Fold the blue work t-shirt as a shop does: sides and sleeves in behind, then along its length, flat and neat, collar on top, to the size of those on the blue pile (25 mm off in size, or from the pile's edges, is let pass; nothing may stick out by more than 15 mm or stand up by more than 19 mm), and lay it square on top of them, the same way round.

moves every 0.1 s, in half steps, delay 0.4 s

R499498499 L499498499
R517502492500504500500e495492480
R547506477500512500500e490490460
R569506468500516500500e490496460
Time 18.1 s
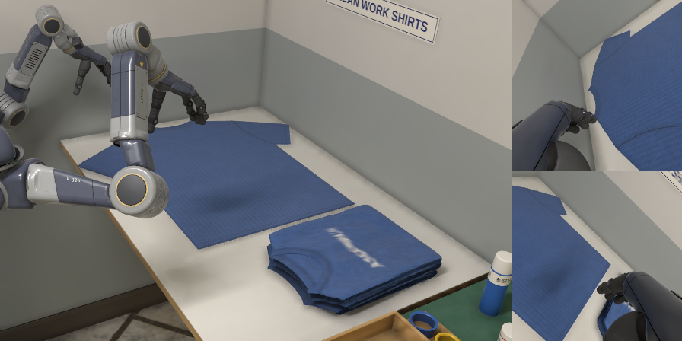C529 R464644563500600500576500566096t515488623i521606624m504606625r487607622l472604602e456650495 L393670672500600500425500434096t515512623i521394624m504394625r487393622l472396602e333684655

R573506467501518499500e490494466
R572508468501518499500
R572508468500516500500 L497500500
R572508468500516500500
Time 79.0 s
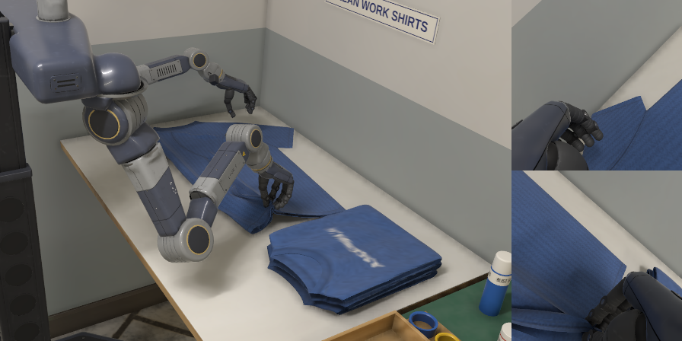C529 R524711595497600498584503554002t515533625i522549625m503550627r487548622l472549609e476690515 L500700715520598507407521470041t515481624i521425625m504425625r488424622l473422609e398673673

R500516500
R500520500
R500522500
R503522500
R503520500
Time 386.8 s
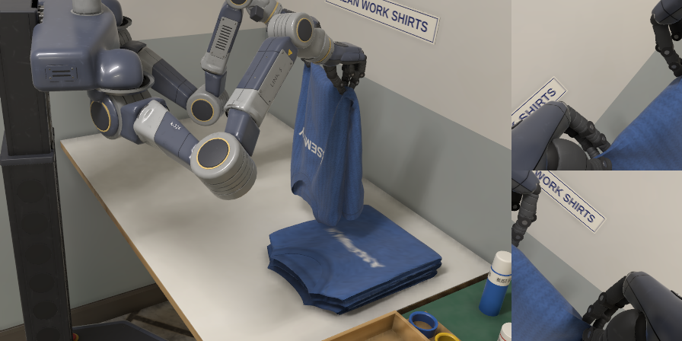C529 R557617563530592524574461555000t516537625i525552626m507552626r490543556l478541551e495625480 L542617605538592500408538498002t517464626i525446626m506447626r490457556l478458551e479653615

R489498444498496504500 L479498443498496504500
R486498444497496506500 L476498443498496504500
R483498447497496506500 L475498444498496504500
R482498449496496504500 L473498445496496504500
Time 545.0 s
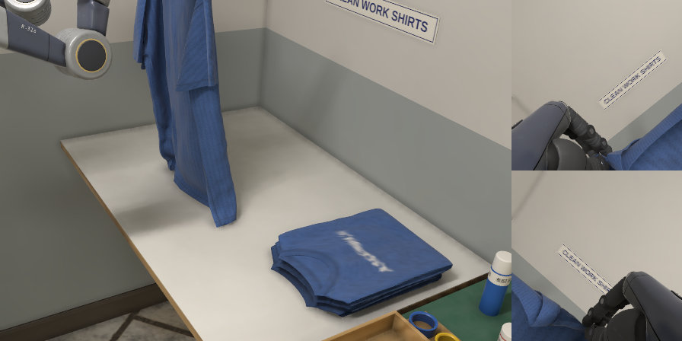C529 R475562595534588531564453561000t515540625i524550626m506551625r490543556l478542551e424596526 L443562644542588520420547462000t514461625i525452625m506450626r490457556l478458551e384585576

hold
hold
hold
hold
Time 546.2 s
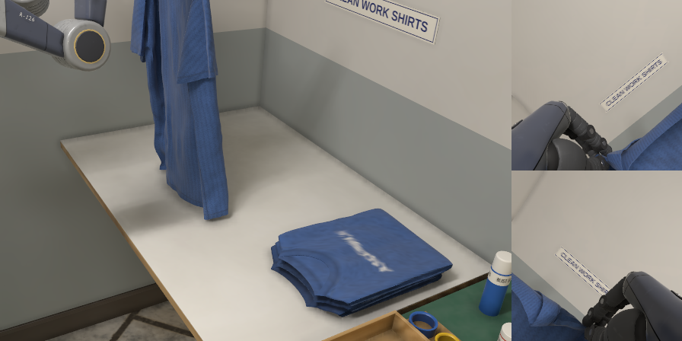C529 R473558594534588531565453561000t515540625i524550626m506551625r490543556l478542551e424591526 L440558642542588520420547462000t514461625i525452625m506450626r490457556l478458551e383580574

R458488476499500501500 L460490475498500504500
R457490475497500503500 L458490473
R457490472 L457490472497500503500e500494486
R456490470499500501500 L454490472e500494486
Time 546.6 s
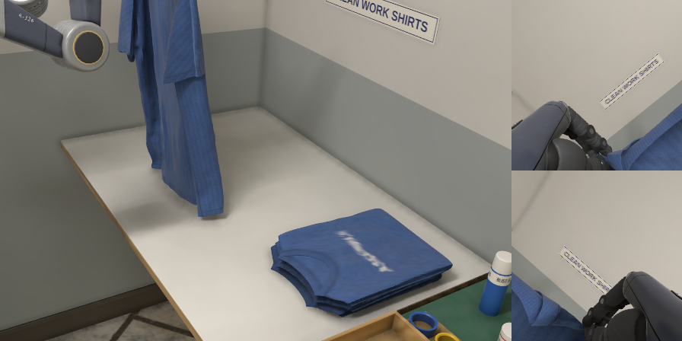C529 R466556589533589531565455561000t515540625i524550626m506551625r490543556l478542551e423592526 L433556638541589520419545462000t514461625i525452625m506450626r490457556l478458551e383580573

R453492470497500503500 L453492470498500504500e502494487
R453496470 L453494470
R453496470497500503500 L453496470498500504500
R451496472 L453498470
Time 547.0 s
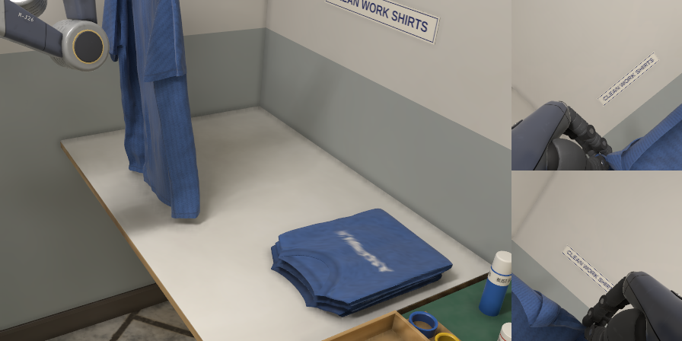C529 R457554583532590530566456562000t515540625i524550626m506551625r490543556l478542551e423592526 L425554632539590518419543461000t514461625i525452625m506450626r490457556l478458551e383580570

R451492472500498503500e525482477 L454498472498500504500e501488480
R454490475e576450412 L456498473e501478472
R461498471497500503500e584436391 L461496473497500503500e501476469
R464506468494500505500e559440411 L463498472e499476470
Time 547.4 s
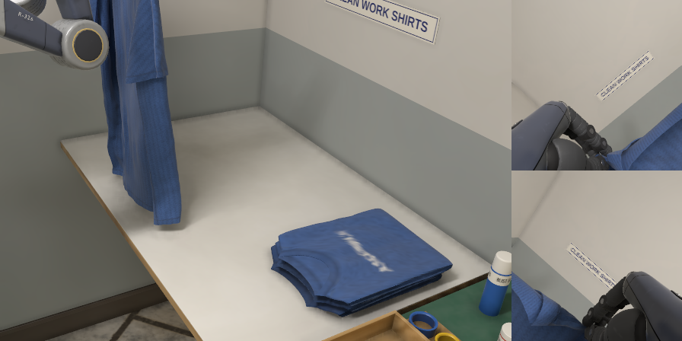C529 R447553577530591529566458562000t515540625i524550626m506551625r490543556l478542551e422591527 L415553625537591518418541461000t514461625i525452625m506450626r490457556l478458551e383579567

R460502472e542438428 L460498472498500504500e498474466
R457498475498500504500e533436436 L457498475e495472466
R455498476498500504500e523440446 L454498477500500503500e494468467
R457498477497500503500e516444455 L457498477498500504500e495472469
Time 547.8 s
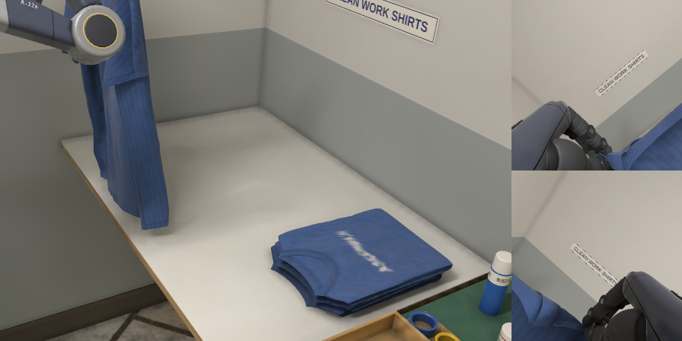C529 R438553571529592527567460563000t515540625i524550626m506551625r490543556l478542551e434583514 L406553620536592517417539460000t514461625i525452625m506450626r490457556l478458551e383576562

R460498478497500503500e511448462 L460498478e494472470
R462498478e507454466 L464498479e491470470
R467498479497500503500e504458469 L467498479500500503500e488470467
R469498482e502464476 L469498482e488474473
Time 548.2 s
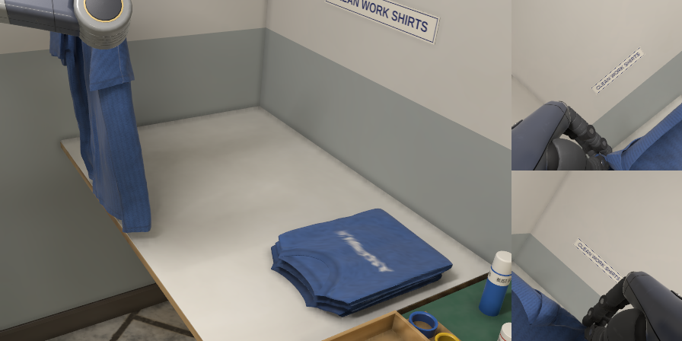C529 R430553565527593526567462563000t515540625i524550626m506551625r490543556l478542551e441570500 L397553614534593516416537460000t514461625i525452625m506450626r490457556l478458551e383570554

R472498485e501468480 L472498485500500503500e491480478
R479498489499498501500e500480486 L479498489e495480483
Re499494493
R494498500
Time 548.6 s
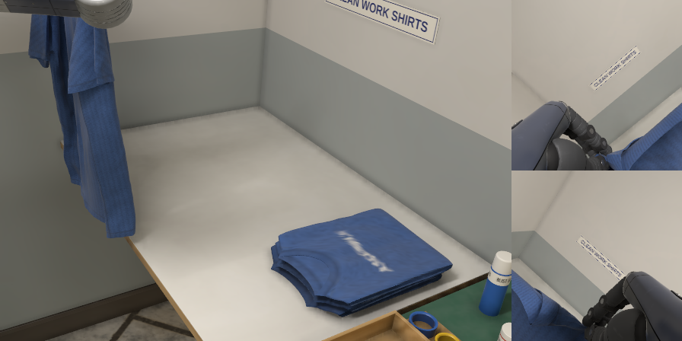C529 R423553560526593524568464564000t515540625i524550626m506551625r490543556l478542551e443559493 L390553609532593515416536460000t514461625i525452625m506450626r490457556l478458551e381564547

hold
hold
hold
hold
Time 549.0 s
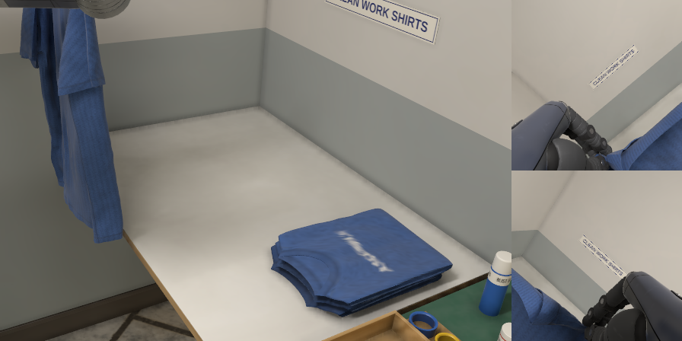C529 R420553558525594524568465565000t515540625i524550626m506551625r490543556l478542551e443554490 L387553607531594515415535460000t514461625i525452625m506450626r490457556l478458551e380560543

R493498501 L492500500
L492500500
hold
hold
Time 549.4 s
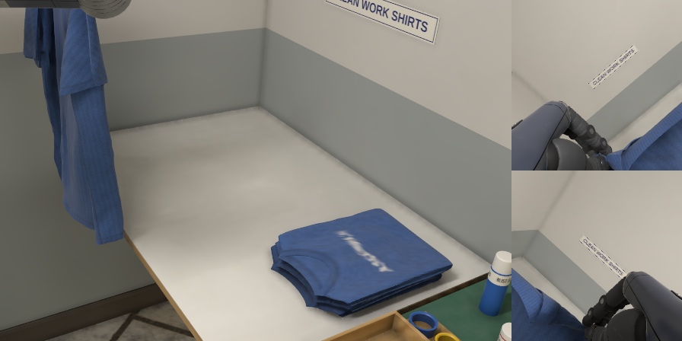C529 R420553558525594524568465565000t515540625i524550626m506551625r490543556l478542551e443554490 L388553607531594515415535460000t514461625i525452625m506450626r490457556l478458551e380560543

hold
hold
hold
hold
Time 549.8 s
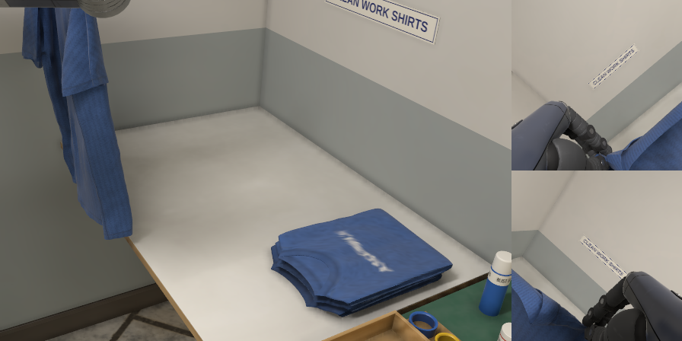C529 R419553558525594524568465565000t515540625i524550626m506551625r490543556l478542551e443554491 L387553607531594515415535460000t514461625i525452625m506450626r490457556l478458551e380560543

hold
hold
hold
hold
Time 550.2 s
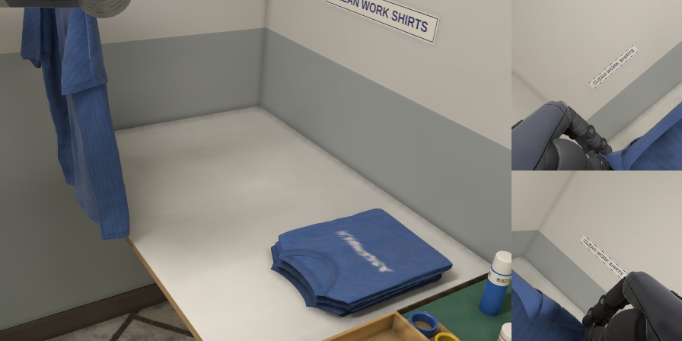C529 R419553558525594524568465565000t515540625i524550626m506551625r490543556l478542551e443554491 L387553607531594515415535460000t514461625i525452625m506450626r490457556l478458551e380560543

hold
hold
hold
hold
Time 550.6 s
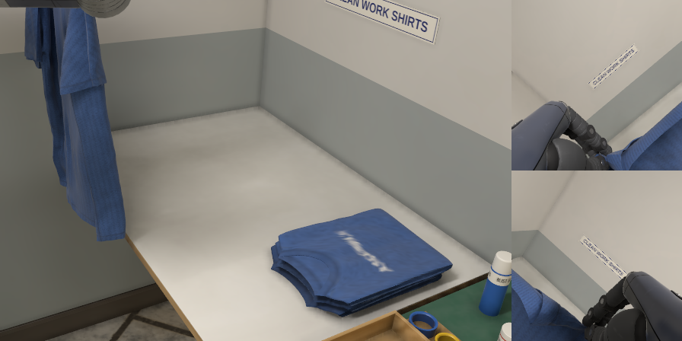C529 R419553558525594524568465565000t515540625i524550626m506551625r490543556l478542551e443554491 L387553607531594515415535460000t514461625i525452625m506450626r490457556l478458551e380560543

hold
hold
hold
hold
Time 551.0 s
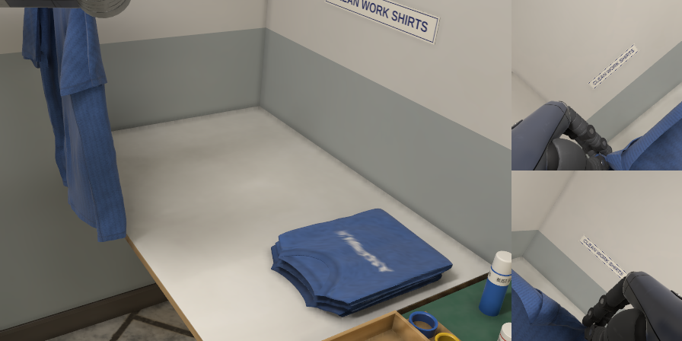C529 R419553558525594524568465565000t515540625i524550626m506551625r490543556l478542551e443554491 L387553607531594515415535460000t514461625i525452625m506450626r490457556l478458551e380560543

hold
hold
hold
hold
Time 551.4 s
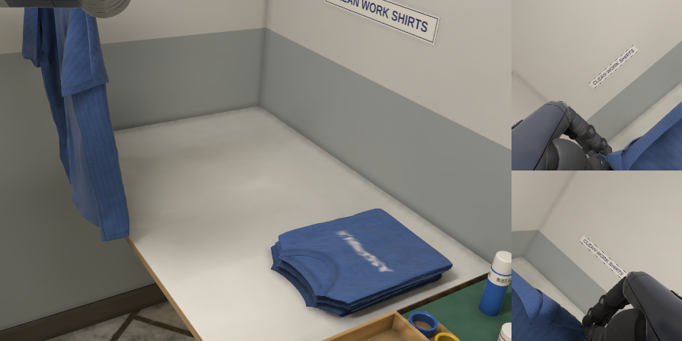C529 R419553558525594524568465565000t515540625i524550626m506551625r490543556l478542551e443554491 L387553607531594515415535460000t514461625i525452625m506450626r490457556l478458551e380560543

hold
hold
hold
hold
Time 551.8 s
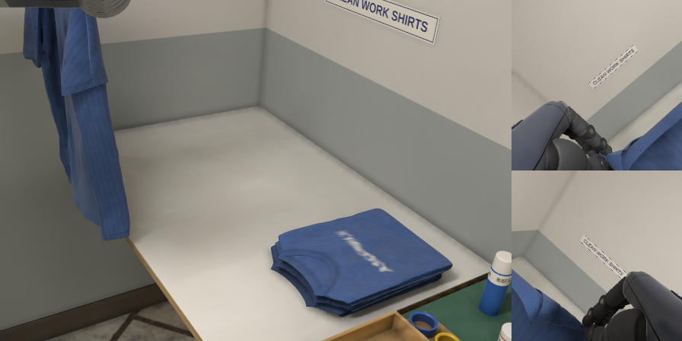C529 R419553558525594524568465565000t515540625i524550626m506551625r490543556l478542551e443554491 L387553607531594515415535460000t514461625i525452625m506450626r490457556l478458551e380560543

hold
hold
hold
hold
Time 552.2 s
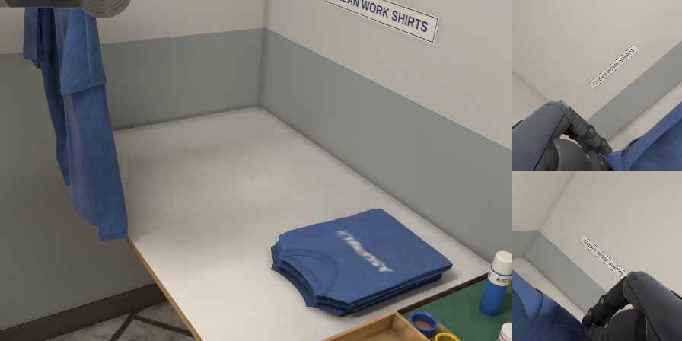C529 R419553558525594524568465565000t515540625i524550626m506551625r490543556l478542551e443554491 L387553607531594515415535460000t514461625i525452625m506450626r490457556l478458551e380560543

hold
hold
hold
hold
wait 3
